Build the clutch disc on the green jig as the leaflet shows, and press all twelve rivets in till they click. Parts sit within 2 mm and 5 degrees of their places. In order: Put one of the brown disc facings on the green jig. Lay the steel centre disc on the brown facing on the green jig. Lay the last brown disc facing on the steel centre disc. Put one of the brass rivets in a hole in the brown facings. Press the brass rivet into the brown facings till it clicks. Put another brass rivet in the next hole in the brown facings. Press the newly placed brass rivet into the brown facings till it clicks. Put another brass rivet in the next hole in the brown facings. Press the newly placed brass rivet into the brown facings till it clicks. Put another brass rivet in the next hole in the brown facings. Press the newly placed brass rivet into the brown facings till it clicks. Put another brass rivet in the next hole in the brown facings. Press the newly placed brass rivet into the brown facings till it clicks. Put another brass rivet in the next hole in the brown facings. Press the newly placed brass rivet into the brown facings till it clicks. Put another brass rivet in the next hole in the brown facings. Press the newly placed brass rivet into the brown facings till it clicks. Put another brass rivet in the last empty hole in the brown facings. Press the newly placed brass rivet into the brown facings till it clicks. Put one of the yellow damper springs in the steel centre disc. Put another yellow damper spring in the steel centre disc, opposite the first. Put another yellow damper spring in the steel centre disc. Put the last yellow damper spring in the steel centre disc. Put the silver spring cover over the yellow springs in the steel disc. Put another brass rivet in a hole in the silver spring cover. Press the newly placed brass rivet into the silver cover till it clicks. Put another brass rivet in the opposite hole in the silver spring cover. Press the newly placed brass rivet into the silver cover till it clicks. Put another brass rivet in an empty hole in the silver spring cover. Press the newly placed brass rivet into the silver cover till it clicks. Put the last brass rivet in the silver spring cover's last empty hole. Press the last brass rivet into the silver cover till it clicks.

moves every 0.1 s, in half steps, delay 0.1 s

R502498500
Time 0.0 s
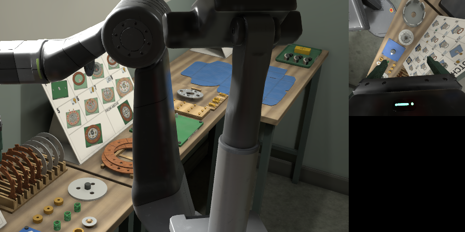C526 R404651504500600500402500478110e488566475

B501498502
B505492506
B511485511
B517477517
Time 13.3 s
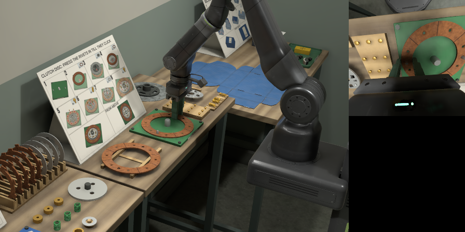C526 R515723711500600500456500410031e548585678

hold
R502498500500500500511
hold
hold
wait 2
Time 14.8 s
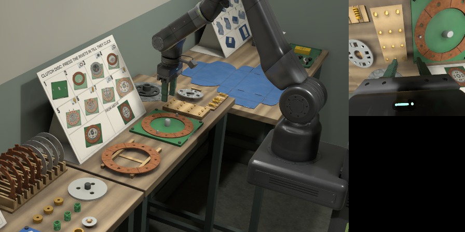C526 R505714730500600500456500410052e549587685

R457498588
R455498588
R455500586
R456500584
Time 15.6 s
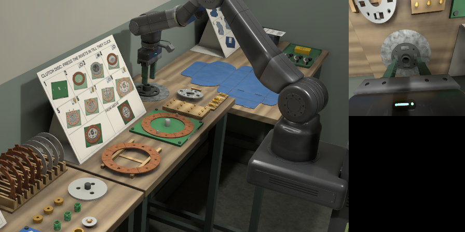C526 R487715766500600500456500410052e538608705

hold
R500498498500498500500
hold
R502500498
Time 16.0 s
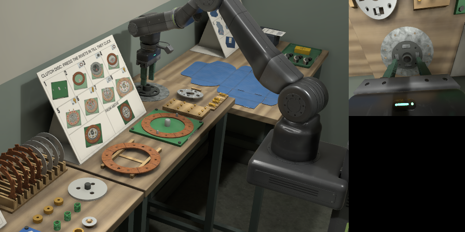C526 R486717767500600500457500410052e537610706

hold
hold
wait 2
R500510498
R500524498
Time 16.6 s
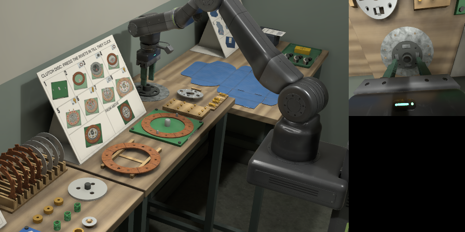C526 R486717767500600500457500410052e537610706

R500530498
R502526500
R502516498
hold
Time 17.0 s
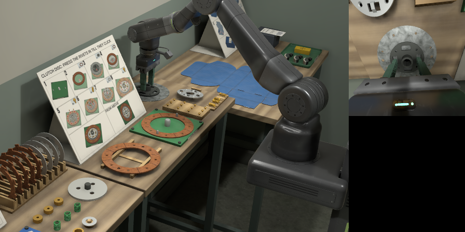C526 R486723767500600500457500410052e536613707

hold
R502498498500500502460
R502498500500500502460
R502498500500500500460
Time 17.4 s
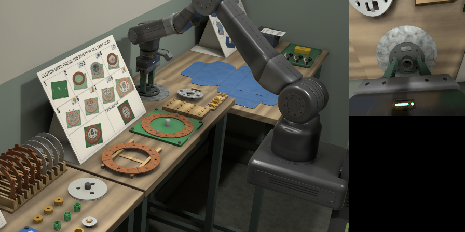C526 R486724767500600500457500410052e536613708

hold
R500498498502500500460
R502498498502500500490
R500496498500500500490
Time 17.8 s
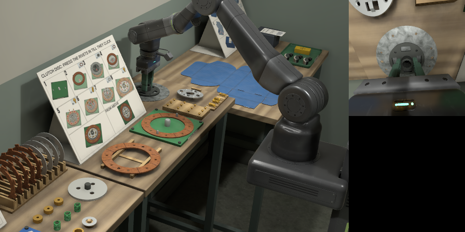C526 R486724767500600500457500410032e536613708

R502484498500500500490
R504466496
R517440487
R538424473
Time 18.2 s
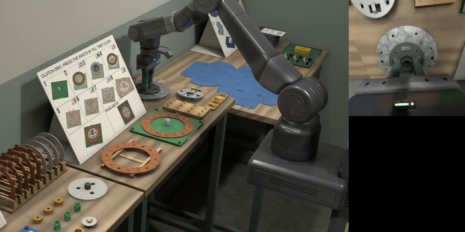C526 R487720767500600500457500410032e536612707

R563444455
R582476441
R589492437
R587492435
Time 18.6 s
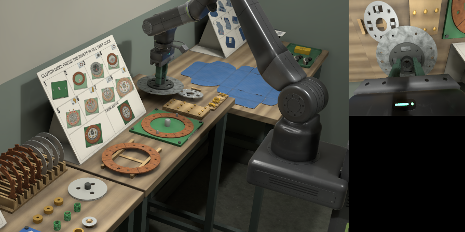C526 R502712757499600500457500410032e546597700

R583494427
R574494420
R553492408
R530494397
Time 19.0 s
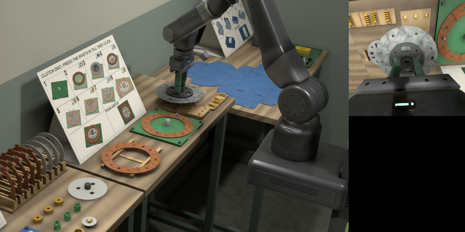C526 R519711740499600500457500410032e556585692

R504494393
R482494395
R466494396
R458496399
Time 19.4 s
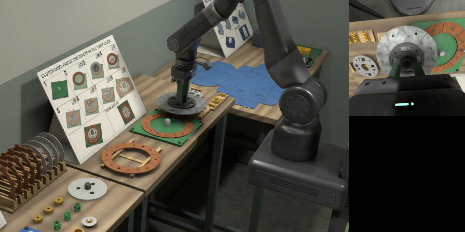C526 R518711717500600500457500410032e558579679

R454494403
R457496411
R469504438
R483510465
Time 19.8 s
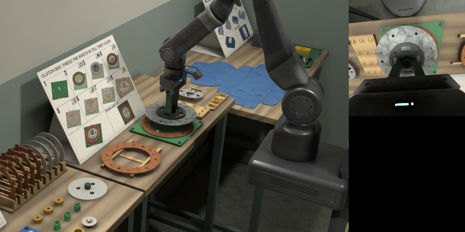C526 R509712697500600500457500410032e555578668

R493506487
hold
hold
hold
hold
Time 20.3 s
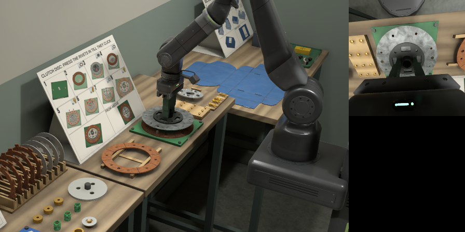C526 R507714695500600500457500410032e552579666

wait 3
R502496498
R502500498
R502506500
R502508500
R504510500
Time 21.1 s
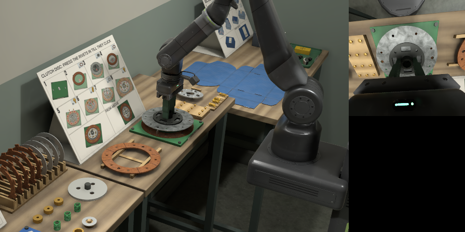C526 R507715695500600500457500410032e551580666

R502512500
R502512500
R502508500
R502502498
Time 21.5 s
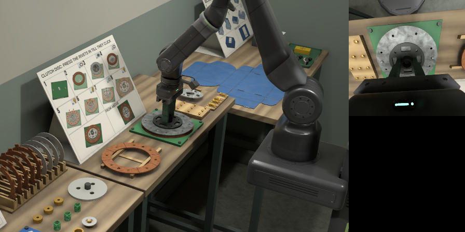C526 R507719695500600500457500410032e549582667

hold
R502494500
hold
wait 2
R502498500500500500514
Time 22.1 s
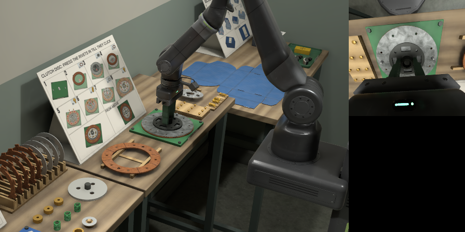C526 R507720695500600500457500410032e548582667

hold
hold
hold
hold
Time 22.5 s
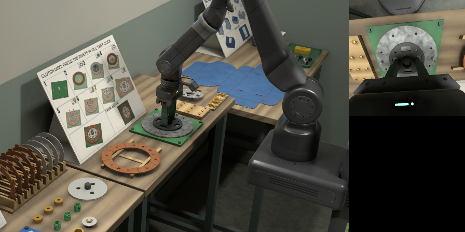C526 R507720695500600500457500410046e548582667

hold
R502494500
R502480498
R502458496
R499436492
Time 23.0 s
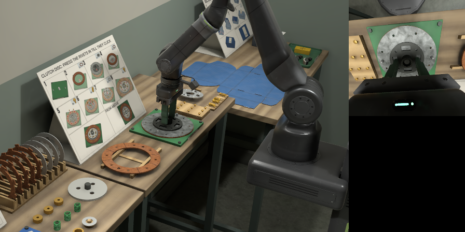C526 R507718695500600500457500410046e549581667

R488444471500500500503
R473480438
R461506413
R459514407
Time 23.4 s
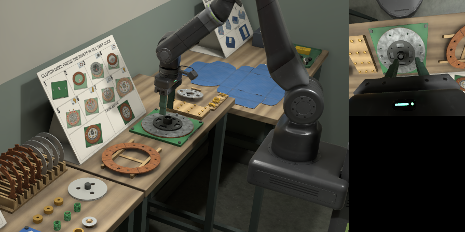C526 R504708688500600500457500410046e555577661

R459514409
R461514409
R463514411
R463518417
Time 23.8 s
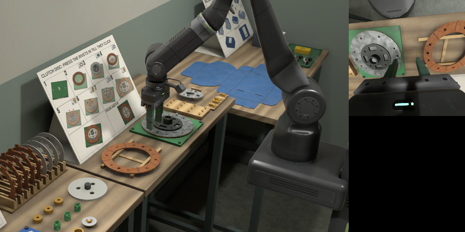C526 R495712667500600500457500410049e549580651

R473524438
R488526469
R497520490
hold
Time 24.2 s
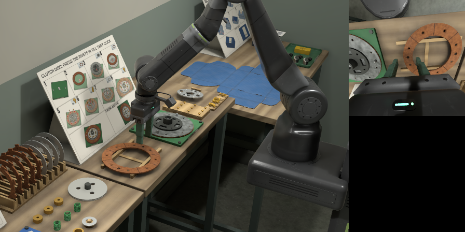C526 R489717654500600500457500410049e544584644

R502500500
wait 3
R502498502
R504498504
hold
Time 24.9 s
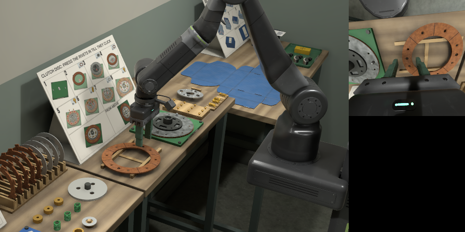C526 R488718653500600500457500410049e543585643

hold
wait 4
R500508498
R500518498
R500522498
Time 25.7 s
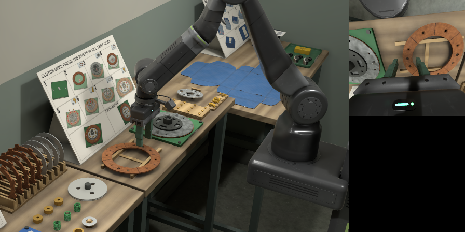C526 R488719654500600500457500410049e542585643

R502520500
R502510500
hold
hold
